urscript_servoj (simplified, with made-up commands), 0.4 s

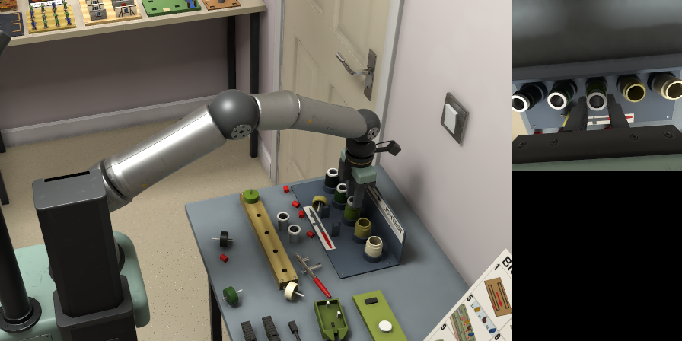R joints 96 56 18 65 -17 62 13, 84 -662 84, 0 0 -100, -100 0 0, 30. Torso joints 513. Base. Camera -1084 -27 1241, 74 -24 -63, -30 -95 1
servoj([1.6721, 0.9756, 0.3195, 1.1342, -0.2951, 1.0744, 0.2239])
rq_move(184)
set_torso([0.513])
set_base([0.000, 0.000, 0.0000])

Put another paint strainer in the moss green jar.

servoj([1.6695, 0.9908, 0.3137, 1.1388, -0.2965, 1.0526, 0.2247])
rq_move(190)
